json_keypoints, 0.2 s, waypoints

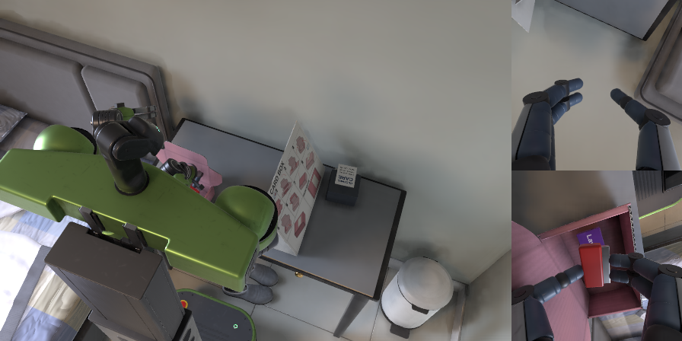R 428 154 99, 0 0 -100, -96 28 0, 31, tips 0 -25 129, 12 23 130, -12 23 130. L 533 338 388, 80 -33 -50, 10 90 -43, 40, tips 0 29 145, 12 -28 146, -12 -28 146. Base. Camera -331 -396 1633, 51 19 -84, 36 -93 1
{"right": {"points": [428.0, 153.7, 219.1, 452.6, 146.8, 99.1, 403.5, 161.0, 99.1], "thumb": [0.0, -25.0, 128.9], "index": [11.5, 23.4, 130.3], "middle": [-11.5, 23.1, 130.4]}, "left": {"points": [437.0, 377.6, 448.1, 535.9, 364.4, 375.2, 529.9, 311.1, 400.9], "thumb": [0.0, 28.8, 145.1], "index": [11.5, -27.9, 146.5], "middle": [-11.5, -28.0, 146.3]}, "base": [0.0, 0.0, 0.000]}

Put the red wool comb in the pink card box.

{"right": {"points": [430.5, 152.6, 199.9, 448.0, 147.8, 79.9, 413.0, 157.7, 79.9], "thumb": [0.0, -21.2, 127.7], "index": [11.5, 20.9, 129.2], "middle": [-11.5, 20.7, 129.6]}, "left": {"points": [436.8, 377.2, 448.4, 535.8, 364.1, 375.4, 529.7, 310.7, 401.2], "thumb": [0.0, 28.8, 145.0], "index": [11.5, -27.4, 146.5], "middle": [-11.5, -27.6, 146.3]}, "base": [0.1, 0.0, 0.000]}
